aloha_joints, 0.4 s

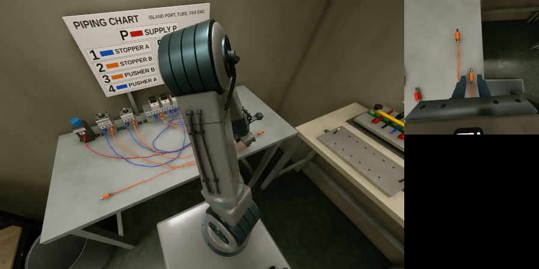R joints -22 21 -61 141 -4 13 56, 327 -260 51, 2 -42 -91, -100 -6 0, 25. Torso joints 480. Base. Head -24 49. Camera -5 118 638, 60 -27 -76, -41 -91 0
[-0.383, 0.370, -1.060, 2.453, -0.078, 0.226, 0.980, 0.23, 0.480, 0.000, 0.000, 0.000, -0.421, 0.859]

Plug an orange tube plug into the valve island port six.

[-0.331, 0.403, -1.004, 2.451, -0.049, 0.201, 0.983, 0.23, 0.480, 0.000, 0.000, 0.000, -0.421, 0.859]
